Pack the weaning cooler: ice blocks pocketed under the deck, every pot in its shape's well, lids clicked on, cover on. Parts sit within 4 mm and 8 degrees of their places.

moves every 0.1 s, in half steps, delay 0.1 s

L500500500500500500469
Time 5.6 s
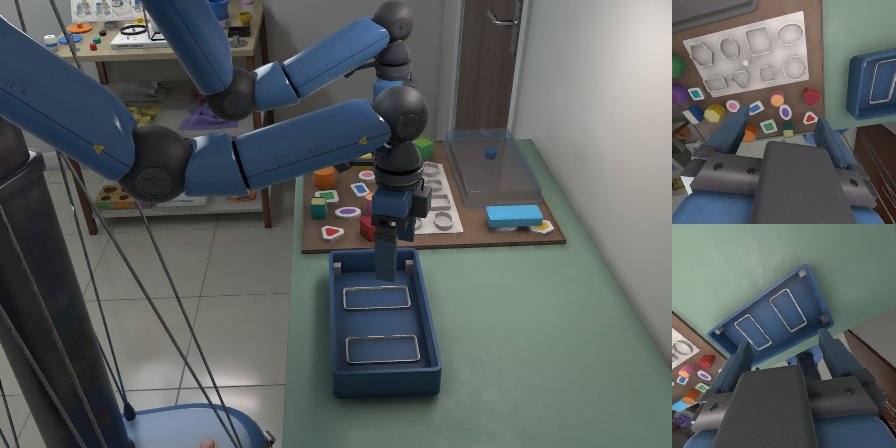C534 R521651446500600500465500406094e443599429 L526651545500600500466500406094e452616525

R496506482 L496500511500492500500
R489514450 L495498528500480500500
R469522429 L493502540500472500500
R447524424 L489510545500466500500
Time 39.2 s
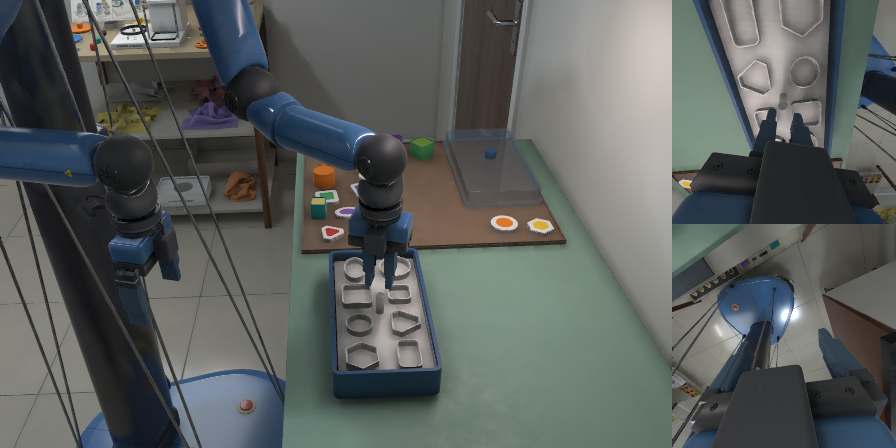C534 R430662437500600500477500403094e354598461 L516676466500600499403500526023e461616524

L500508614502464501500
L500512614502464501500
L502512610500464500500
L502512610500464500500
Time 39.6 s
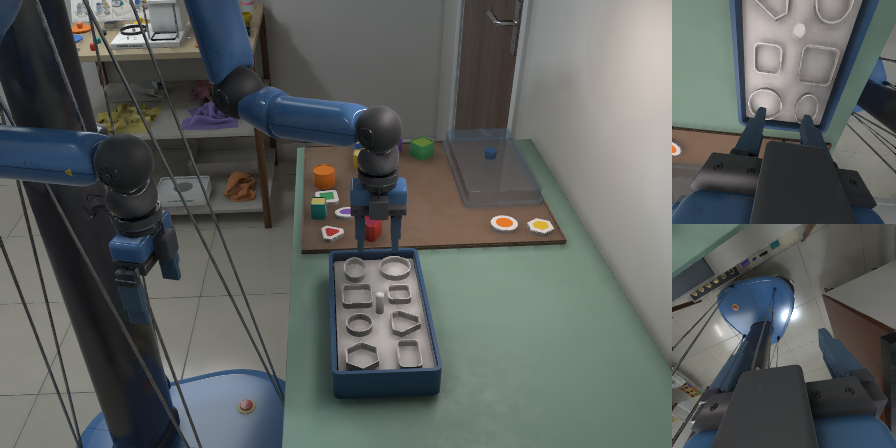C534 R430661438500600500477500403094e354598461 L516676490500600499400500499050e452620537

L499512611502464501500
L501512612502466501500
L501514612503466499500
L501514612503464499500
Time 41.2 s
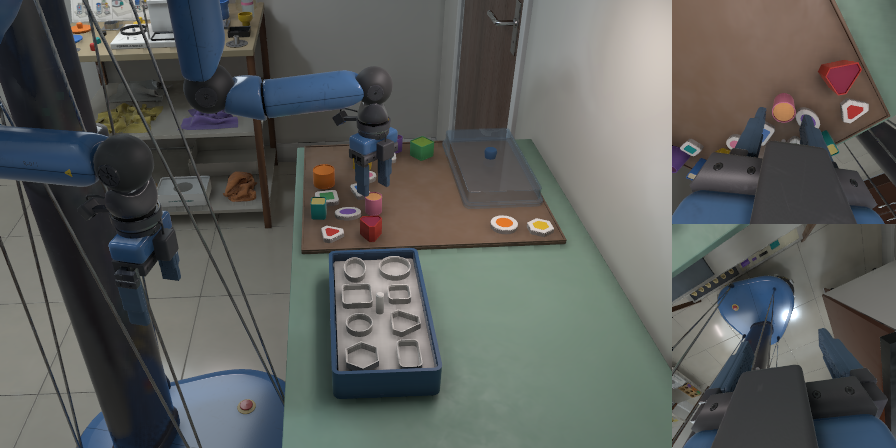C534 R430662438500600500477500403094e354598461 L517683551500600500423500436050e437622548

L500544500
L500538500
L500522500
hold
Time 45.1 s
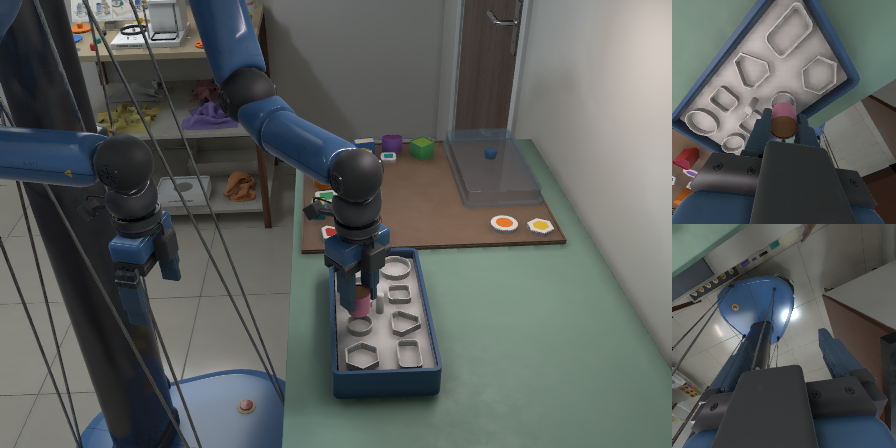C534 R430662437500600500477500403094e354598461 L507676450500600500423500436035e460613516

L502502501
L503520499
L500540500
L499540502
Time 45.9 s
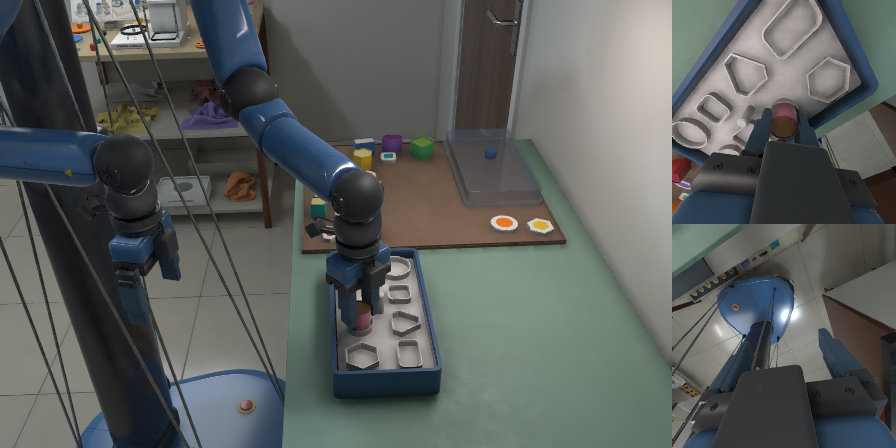C534 R430661438500600500477500403094e354598461 L507685451500600500423500436035e461613515

hold
hold
L500502500500500500510
hold
hold
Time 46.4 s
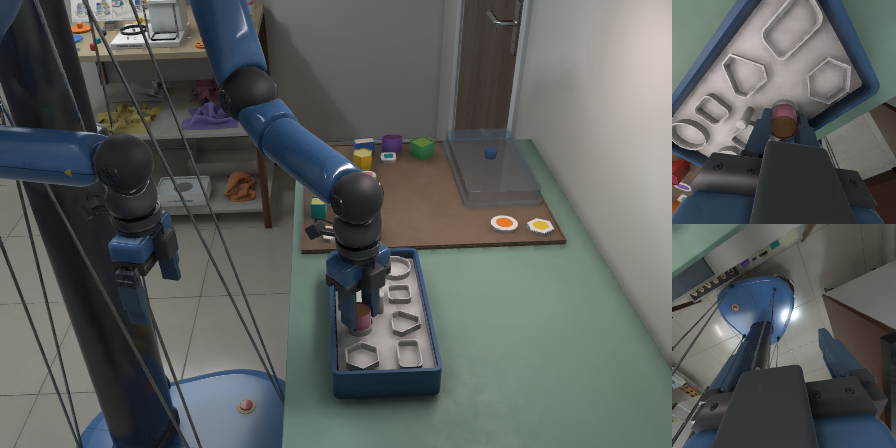C534 R430662438500600500477500403094e354598461 L507685451500600500423500436035e461613515

hold
L500500500
hold
L500492500
L500476500
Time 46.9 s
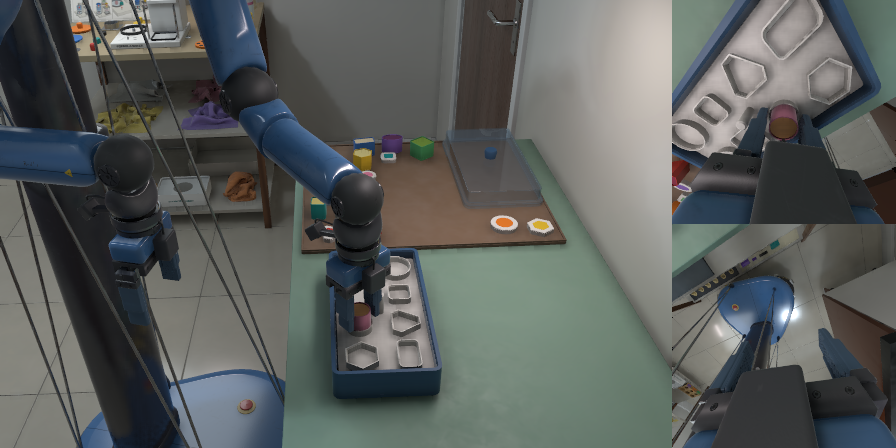C534 R430662438500600500477500403094e354598461 L507686451500600500423500436045e461613515

L500462500
L498456499
L501458521500492500507
L506462559500480500500
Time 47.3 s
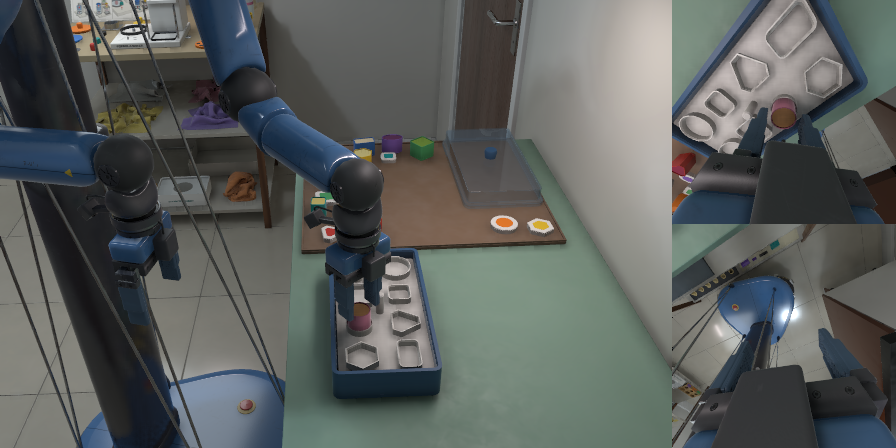C534 R430662438500600500477500403094e354598461 L507678451500600500423500436045e460613516

L508478589500470500500
L510498604500466500500
L510512609501466503500
L512518609502466501500
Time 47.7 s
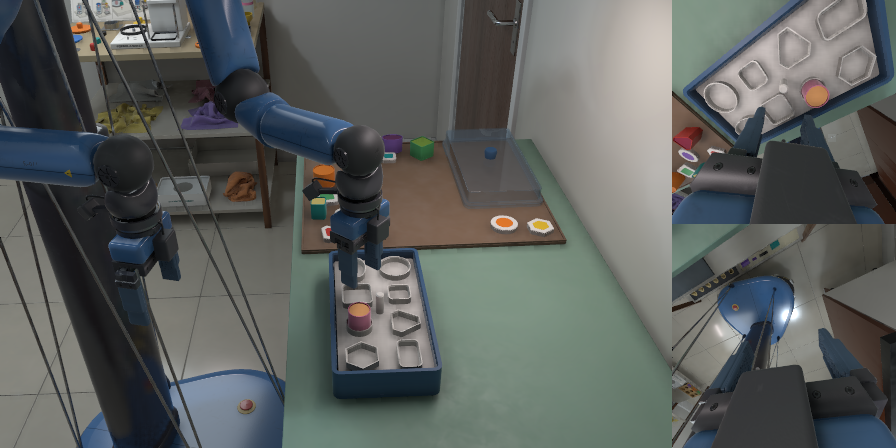C534 R430662438500600500477500403094e354598461 L508674467501600499438500422052e455618528

L511518607502466501500
L511516607500464500500
L511516607500466500500
L511516607503466499500
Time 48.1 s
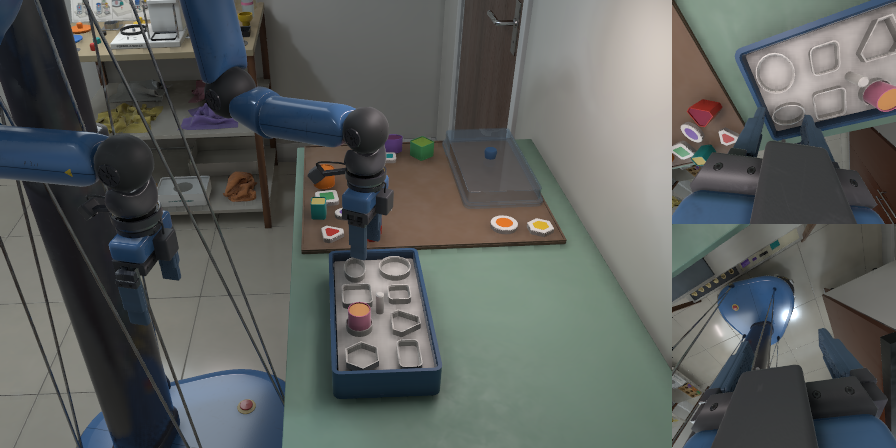C534 R430662438500600500477500403094e354598461 L511677491500600499460499408052e448621540

L511516607503466499500
L511516607502466501500
L510516598502468501500
L509516581503474499500
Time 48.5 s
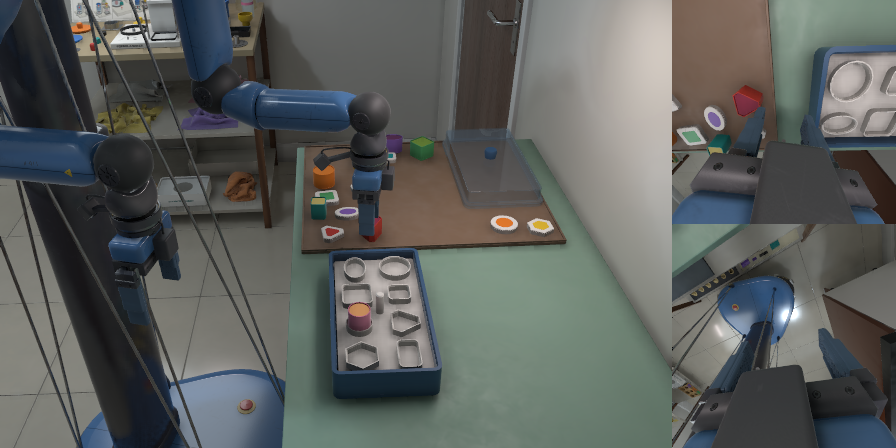C534 R430661438500600500477500403094e354598461 L513681515500600499485499401052e440622547

L506512552501482498500
L503506522
hold
hold
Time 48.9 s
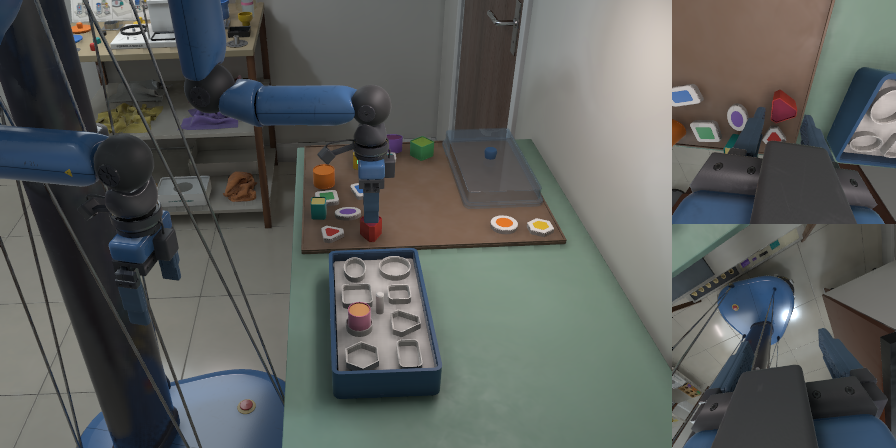C534 R430661438500600500477500403094e354598461 L515683527500600499499499400052e437622548

hold
hold
L500518500502496501500
L501538498502492501500
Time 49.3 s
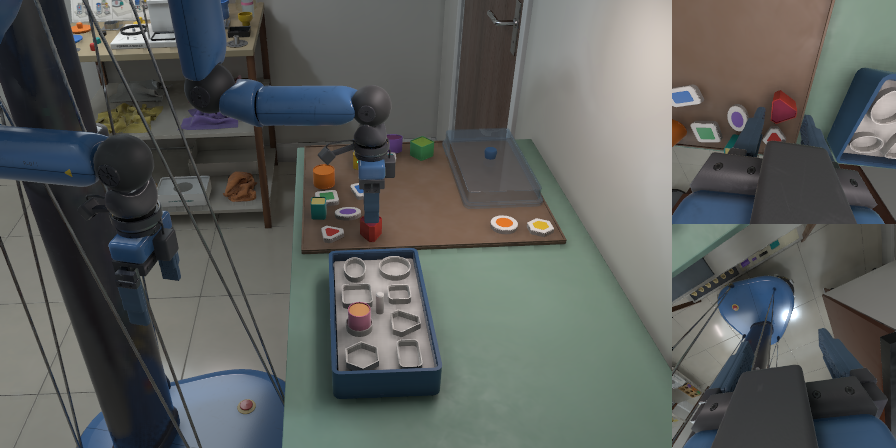C534 R430662438500600500477500403094e354598461 L515683527500600500499500400052e437622548

L501544498500494500500
L500540500
L497524501
L497508501
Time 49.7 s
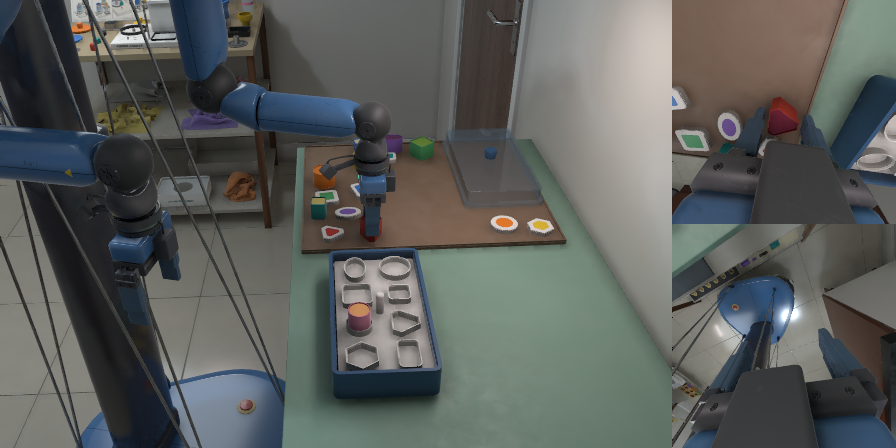C534 R430661438500600500477500403094e354598461 L515692527500600500503500400052e439622547

hold
L500500500500500500475
hold
hold
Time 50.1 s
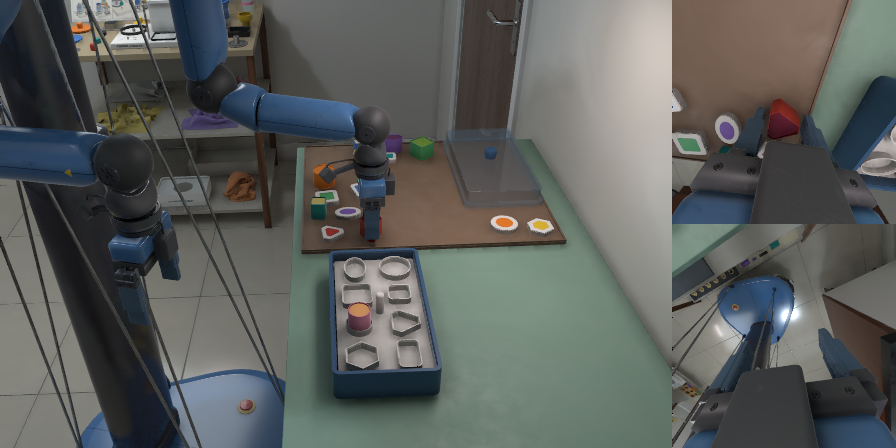C534 R430661438500600500477500403094e354598461 L515693527500600500503500400052e438622548

hold
hold
hold
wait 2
L500474500
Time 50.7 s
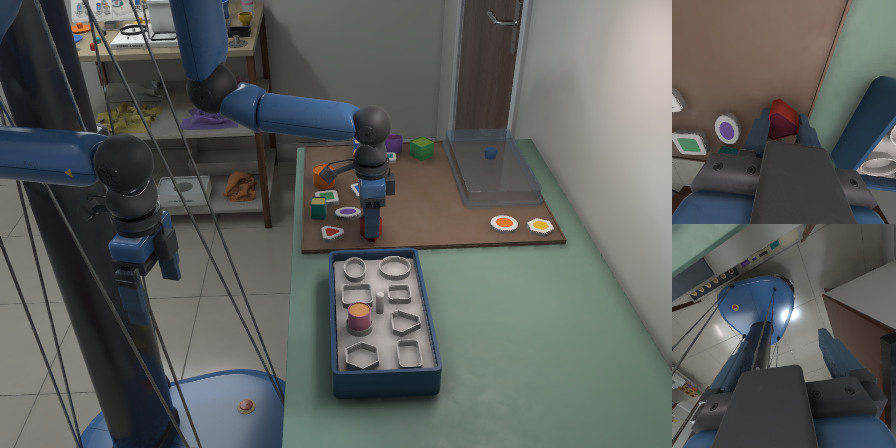C534 R430661438500600500477500403094e354598461 L515693527500600500503500400038e439622547

L501448496
L502436480500506500500
L506438458500514500500
L511454430500518500500
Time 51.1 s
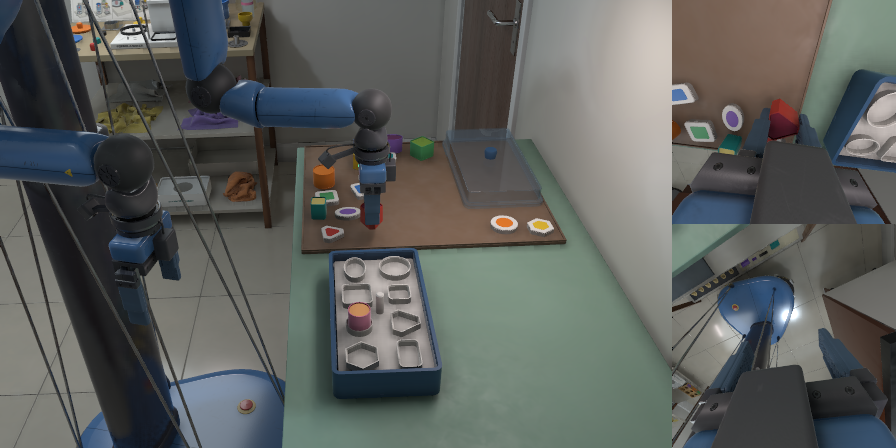C534 R430661438500600500477500403094e354598461 L515682524501600500500500400038e438622548

L513472410499518502500
L514484401499518502500
L514490399500518500500
L514490399498518499500
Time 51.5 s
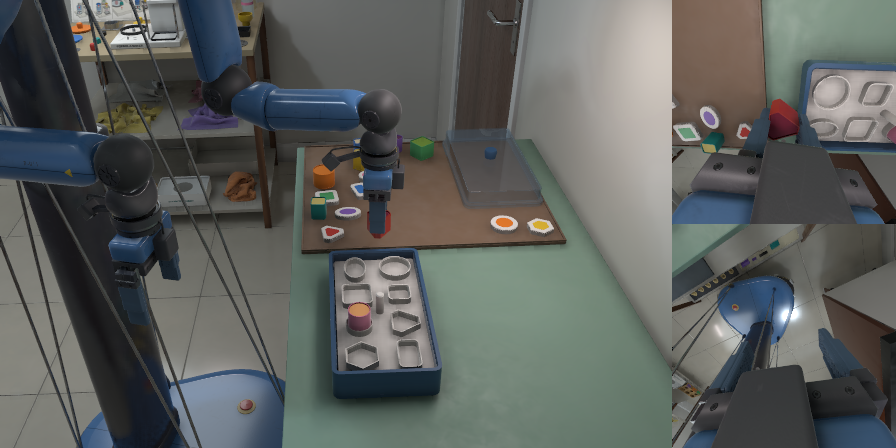C534 R430662438500600500477500403094e354598461 L518677504500600501486501401038e446622543

L514488399497518501500
L514486399497518501500
L514486399500518500500
L514486399500518500500
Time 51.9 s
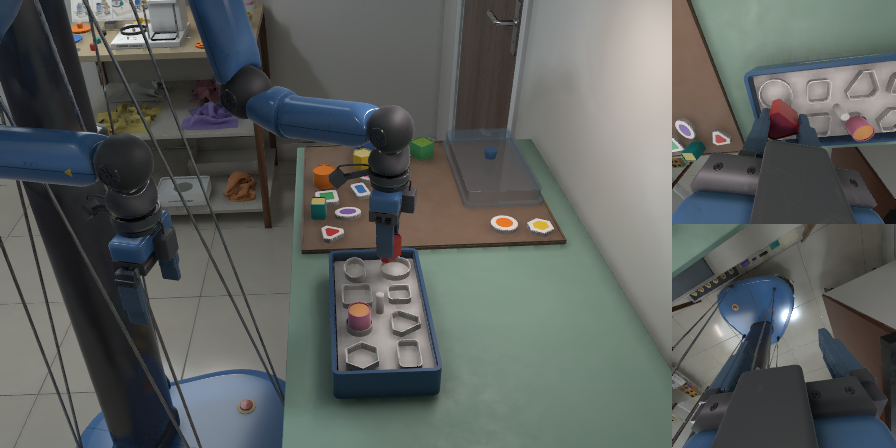C534 R430661438500600500477500403094e354598461 L521674482500600500472500404038e457619533

L514488399498518499500
L514492399498518499500
L512498405498518499500
L510510425498516499500
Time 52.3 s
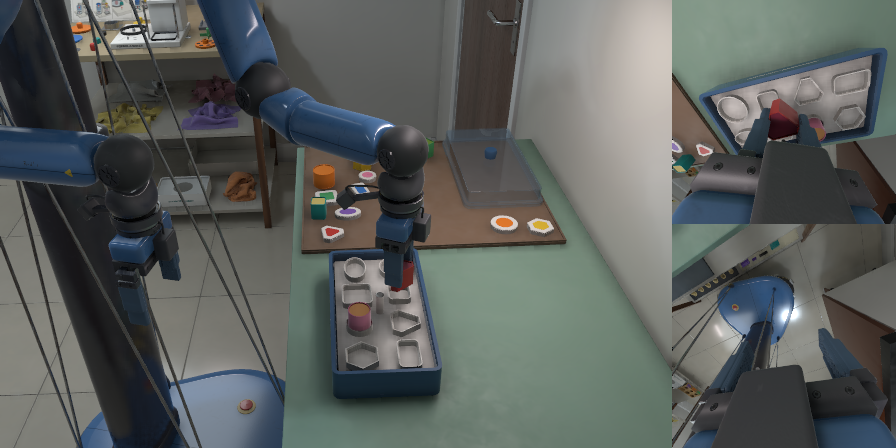C534 R430662438500600500477500403094e354598461 L524672460500600501459501409038e467612519

L506520449500512500500
L504516476
hold
L499500502498500499500
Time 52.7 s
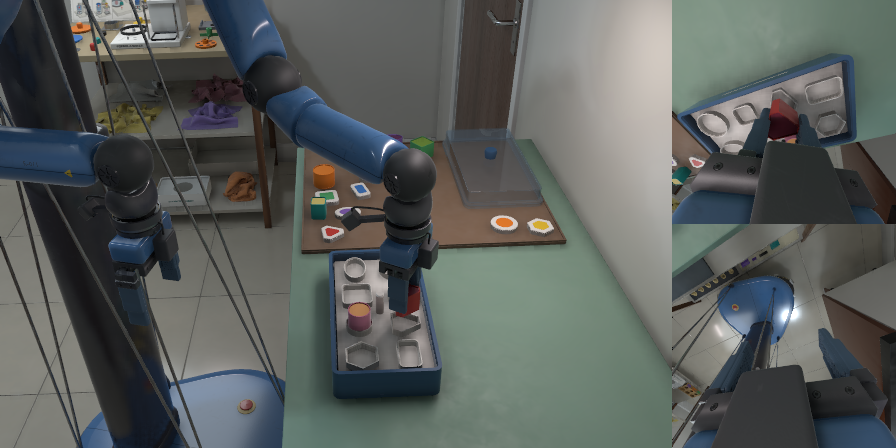C534 R430662437500600500477500403094e354598461 L525676450500600501453501412038e472606509

hold
L499504502
L500522500
L498538499
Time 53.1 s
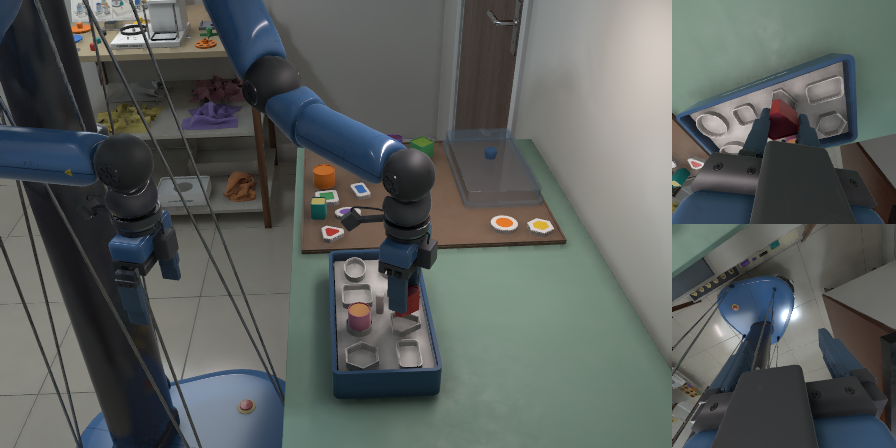C534 R430661438500600500477500403094e354598461 L525677450500600500453500412038e472606509

L498538499
L500528500
L500520500
L500512500
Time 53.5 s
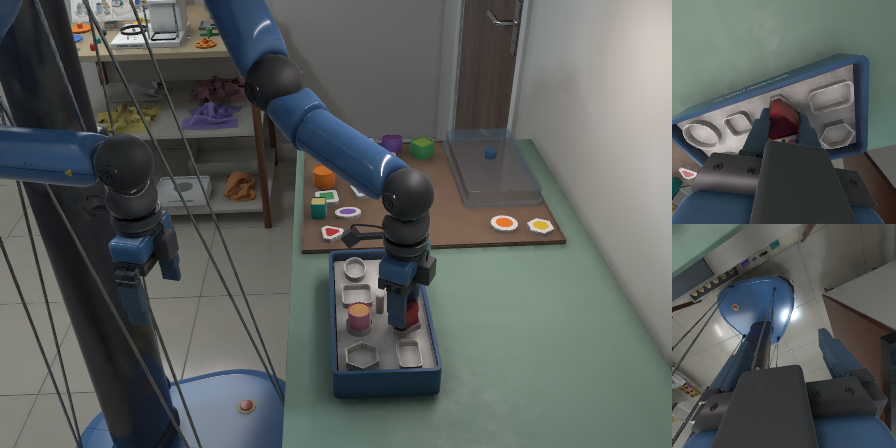C534 R430662438500600500477500403094e354598461 L525684450500600500453500412038e473605508

L500506500
hold
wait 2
L500502500500500500510
hold
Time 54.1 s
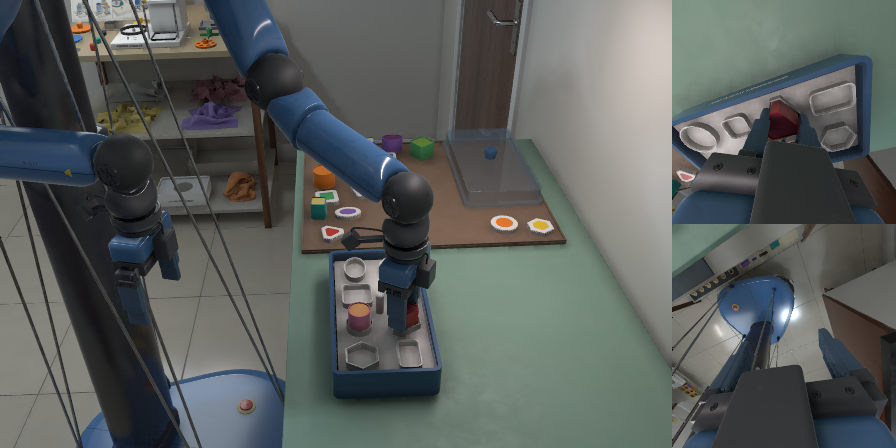C534 R430662438500600500477500403094e354598461 L525685450500600500453500412038e474605508

hold
hold
hold
hold
L499492502
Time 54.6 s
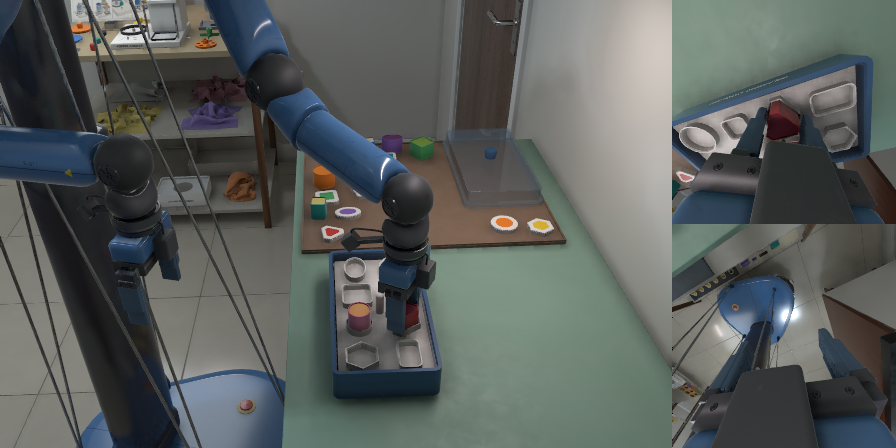C534 R430662438500600500477500403094e354598461 L525685450500600500453500412048e474605508

L499478502
L500464500
L500454500
L492456518502498501497
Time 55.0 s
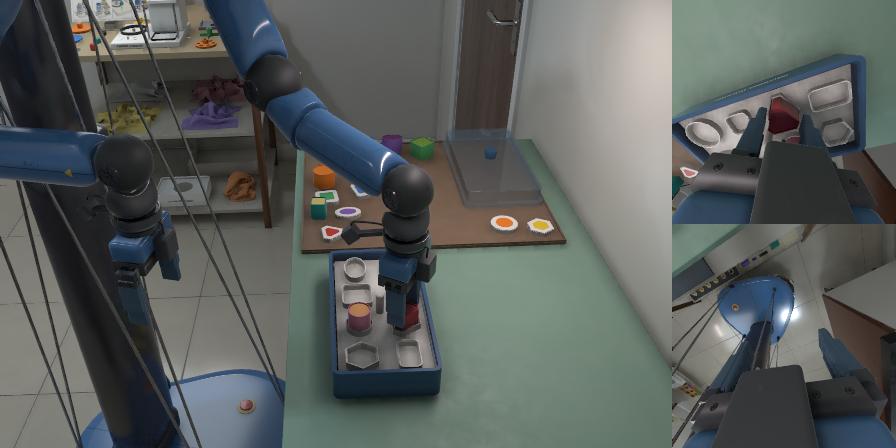C534 R430661438500600500477500403094e354598461 L525681450500600500453500412048e473606509

L479464550502492501500
L470478577500488500500
L466494590500488500500
L462506595499488502500
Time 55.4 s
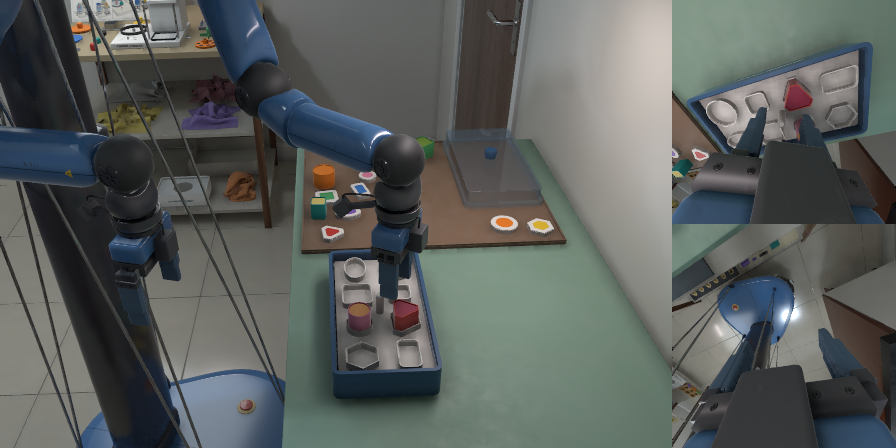C534 R430662437500600500477500403094e354598461 L522673457500600500456500410048e466612518

L462512597501486503500
L462512595502486501500
L463512593502488501500
L462512595500488500500
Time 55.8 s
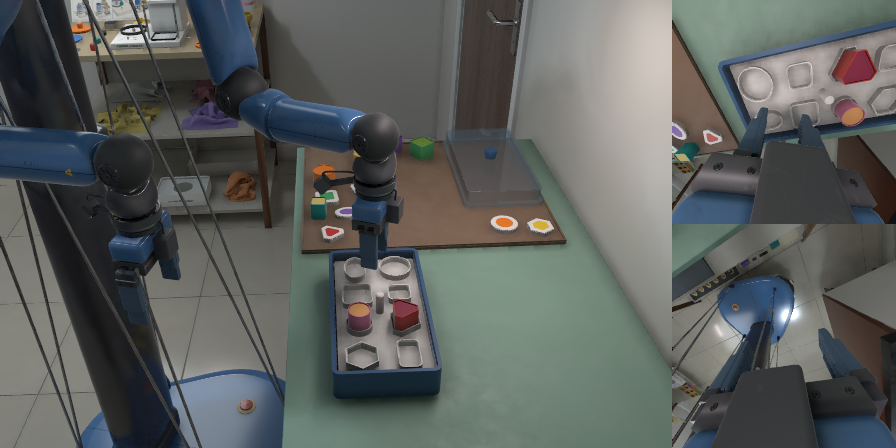C534 R430661438500600500477500403094e354598461 L513675480500600500466500406045e454620534

L462512595500488500500
L462512595502488501500
L463510593502488501500
L463510593500488500500
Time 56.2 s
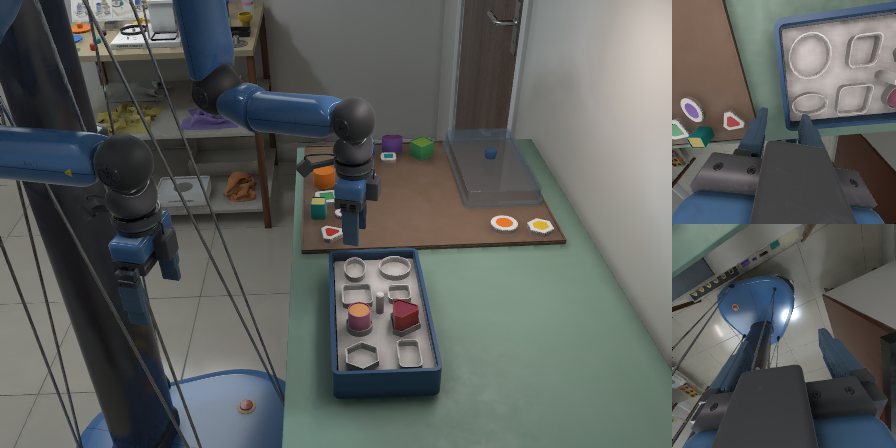C534 R430661438500600500477500403094e354598461 L505677501500600500475500403045e439622547

L463510593500486500500
L463510593503486499500
L463512593503488499500
L463510593502488501500
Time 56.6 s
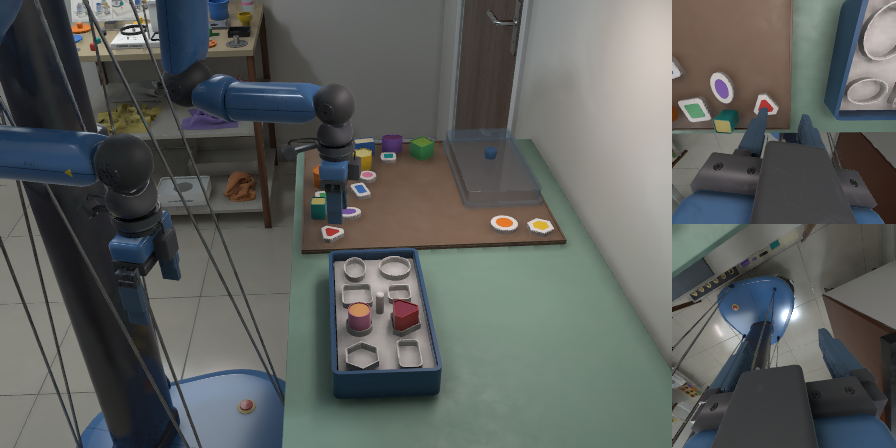C534 R430662438500600500477500403094e354598461 L497679522500600499485499401045e423621554

L464510591502488501500
L468512584502490501500
L474514567502492501500
L484512543503494499500
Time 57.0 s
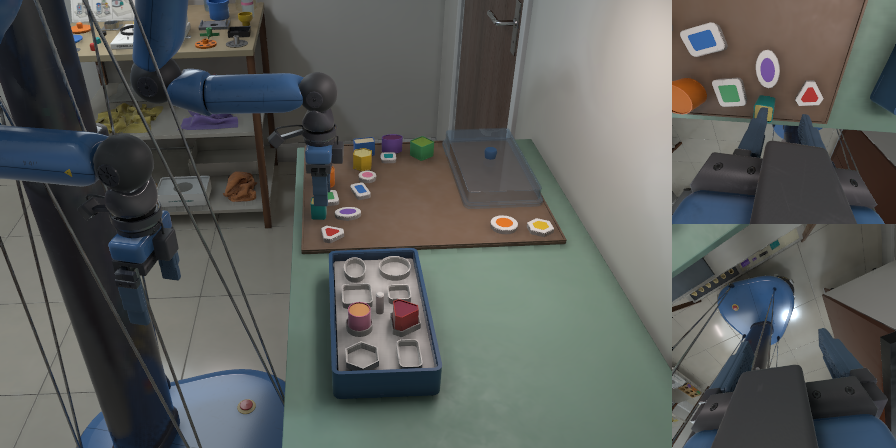C534 R430661438500600500477500403094e354598461 L489682542500600499493499400045e410618551

L494506519
hold
L500500500500500500500
hold
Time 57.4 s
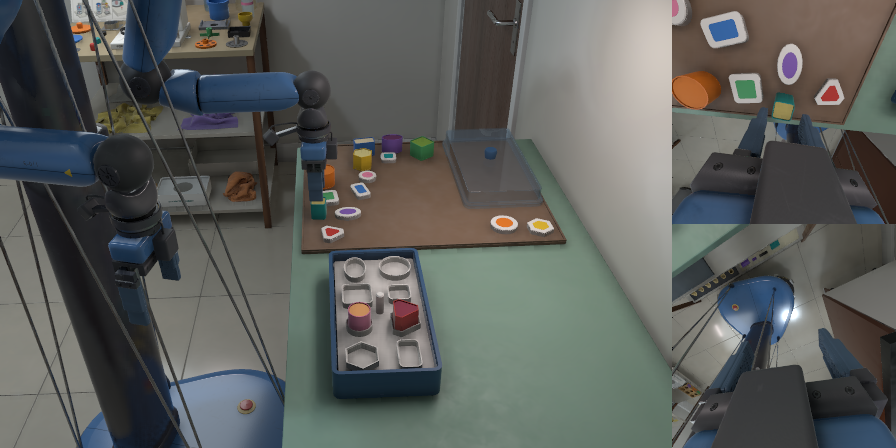C534 R430661438500600500477500403094e354598461 L487683547500600500496500400045e407617548

hold
L501520503500504500500
L501538503500506500500
L502544501500504500500
L502540501
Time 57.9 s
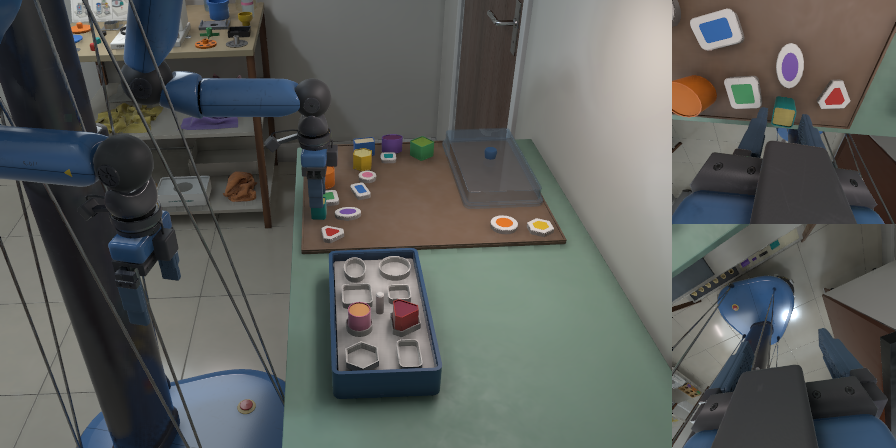C534 R430661438500600500477500403094e354598461 L487689548500600500493500400045e408617548

L500524500
hold
hold
L500498500500500500475
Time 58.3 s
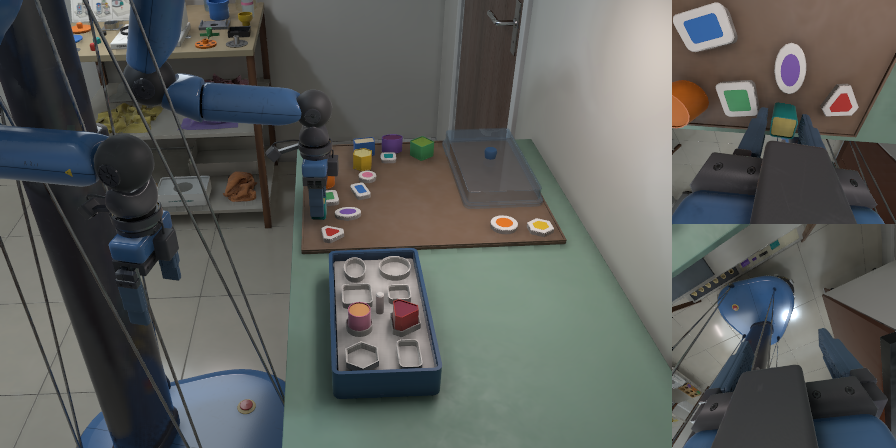C534 R430661438500600500477500403094e354598461 L487693548500600500493500400045e409617548

hold
hold
hold
hold
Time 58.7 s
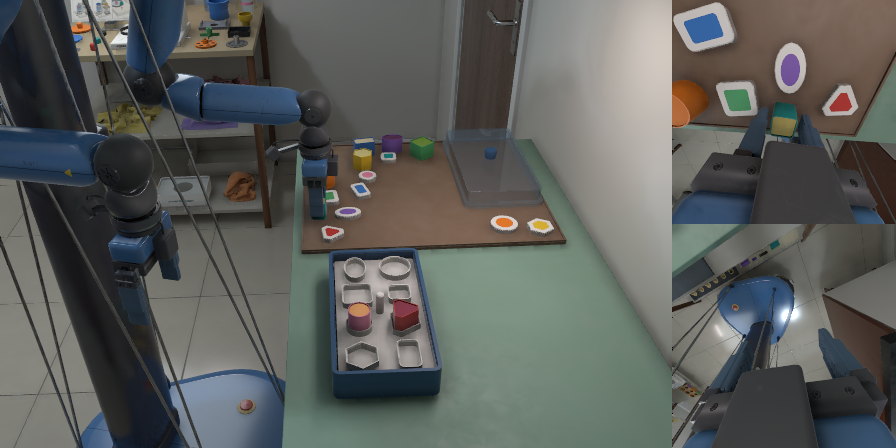C534 R430662438500600500477500403094e354598461 L487693548500600500493500400037e409617548

L500500500
hold
hold
L500480500
L501460498
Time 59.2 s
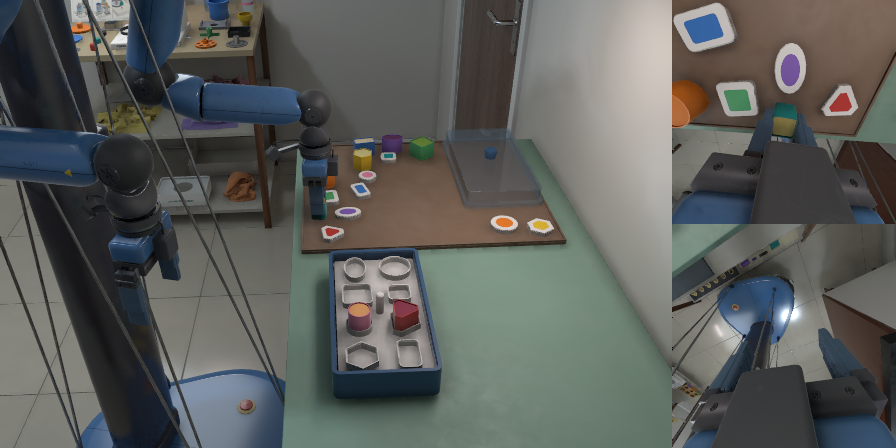C534 R430662438500600500477500403094e354598461 L487693548500600500493500400031e409617548

L506446487
L514442471500498500500
L526452446
L538468422499496502500
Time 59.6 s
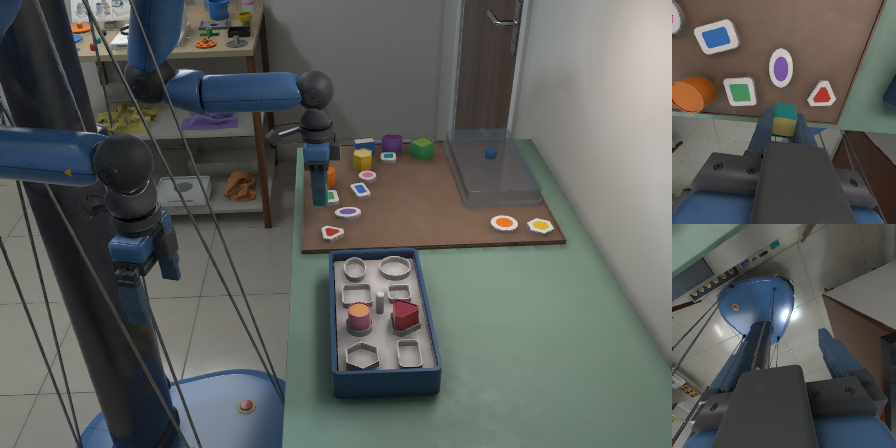C534 R430661438500600500477500403094e354598461 L489681543500600500494500400031e409617550

L546480412
L547488408500496500500
L545492408
L543492407498498499500
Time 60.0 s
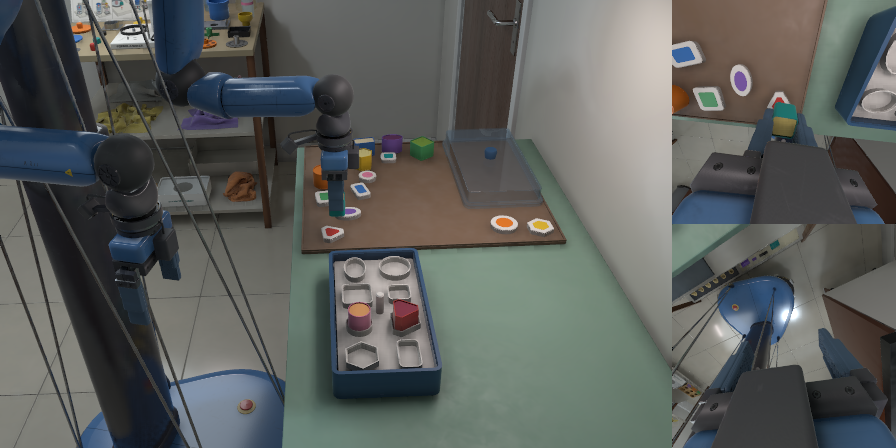C534 R430661438500600500477500403094e354598461 L499677524500600501497501400031e422621553

L545490408497496501500
L545488408497496501500
L545488408498496499500
L545490409
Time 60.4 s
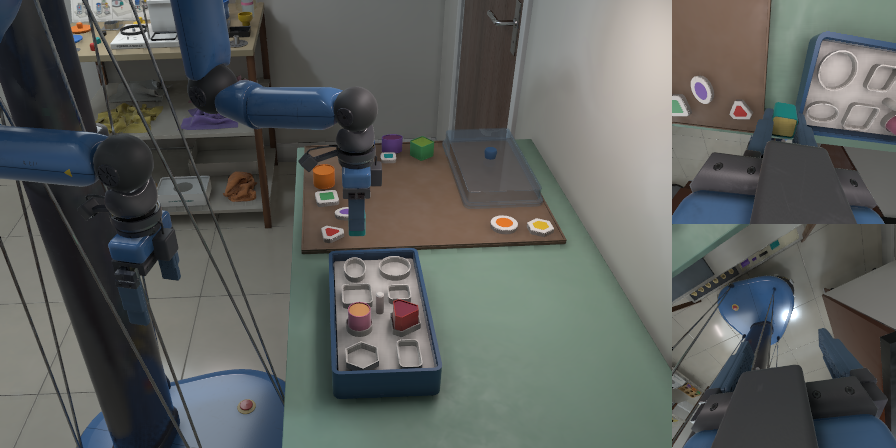C534 R430661438500600500477500403094e354598461 L508675503500600500499500400031e439622547

L545490409500498500500
L545490409500496500500
L545492409498496499500
L543496415
